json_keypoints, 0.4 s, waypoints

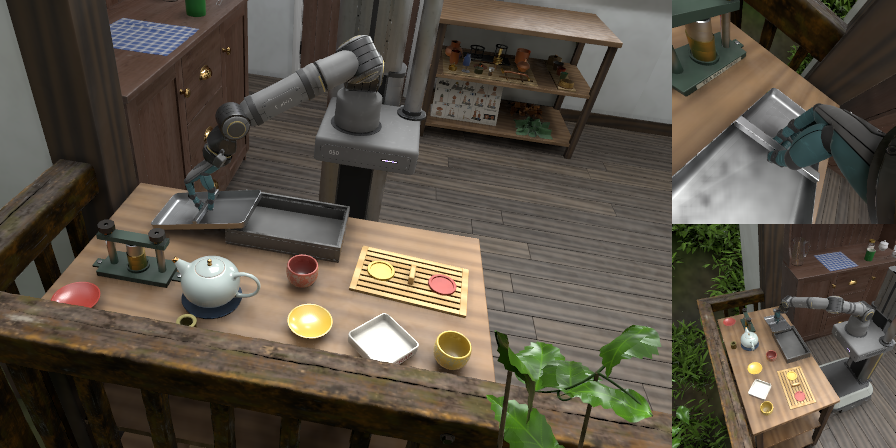R 509 -296 53, 21 24 -95, -5 -97 -26, 9, tips 13 26 105, 18 47 106, 4 48 106. Base. Camera 1425 90 768, -79 -7 -61, -15 98 9
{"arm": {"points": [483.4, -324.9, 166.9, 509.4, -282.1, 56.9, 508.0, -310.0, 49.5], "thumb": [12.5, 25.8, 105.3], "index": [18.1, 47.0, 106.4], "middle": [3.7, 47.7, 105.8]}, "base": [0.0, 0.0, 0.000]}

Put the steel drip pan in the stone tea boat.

{"arm": {"points": [483.8, -324.2, 170.9, 509.5, -285.6, 59.7, 508.6, -304.9, 54.6], "thumb": [14.6, 43.1, 99.0], "index": [16.9, 34.9, 101.1], "middle": [3.7, 43.4, 103.2]}}
